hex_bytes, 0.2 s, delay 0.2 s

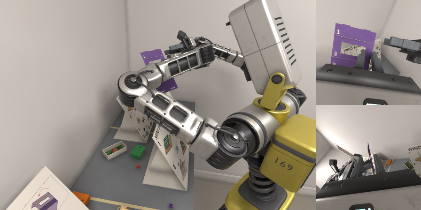R 59 217 875, -77 0 -64, -49 64 59, 30. L 43 247 807, -60 35 72, 77 0 64, 20. Base. Camera 710, 1 50 86, 100 -3 0

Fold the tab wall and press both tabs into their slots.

7FD801807800800800BA2800800800800800800DFF800800800
